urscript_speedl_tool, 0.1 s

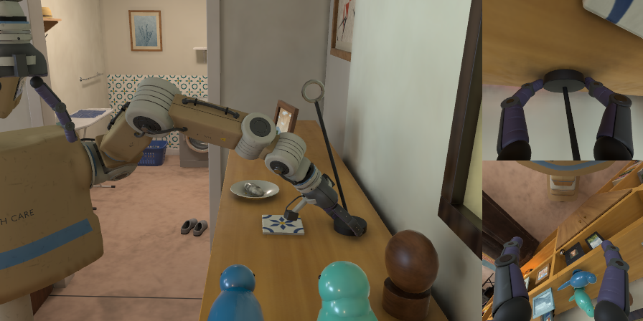R -333 174 643, 0 100 0, 72 0 69, 126, tips 0 -74 146, 0 74 147. L 235 415 861, 62 74 24, -37 1 93, 63, tips 0 42 146, 0 -37 146. Camera 1797, 0 30 95, 100 -1 0

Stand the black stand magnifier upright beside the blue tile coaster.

speedl(in_tool([0.000, 0.000, 0.000, 0.00, 0.00, 0.00]), a=5) # right
rq_move(0) # right
set_thumb([0.000, 0.000, 0.000]) # right
set_index([0.000, 0.000, 0.000]) # right
speedl(in_tool([0.004, -0.001, 0.009, -0.18, 0.03, -0.20]), a=5) # left
rq_move(158) # left
set_thumb([0.000, 0.000, 0.000]) # left
set_index([0.000, 0.000, 0.000]) # left
